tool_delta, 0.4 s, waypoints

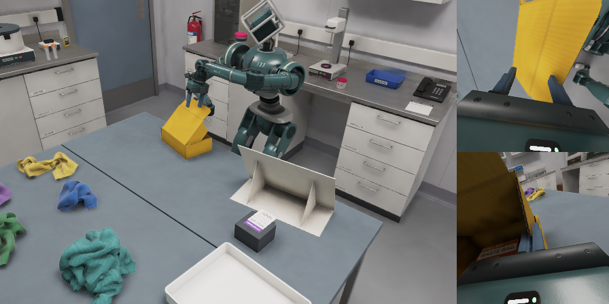R -242 927 1819, -81 9 -58, -57 6 82, 2. L -146 785 1726, -21 97 -15, 75 25 61, 66. Base. Camera 1028, 2 53 85, 100 -4 0

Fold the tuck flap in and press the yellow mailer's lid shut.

R500500501501500500501 L500518534495500501504 B500500500
